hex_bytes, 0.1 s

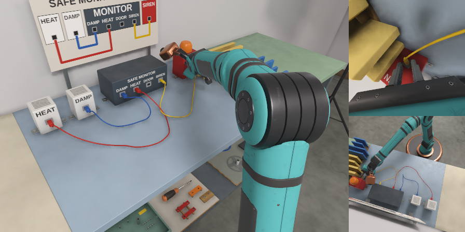R 102 522 1021, -3 56 83, -57 67 -48, 24. Camera 579, 2 62 78, 100 -4 0

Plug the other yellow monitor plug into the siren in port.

7B87FE74E7C5825822C8E
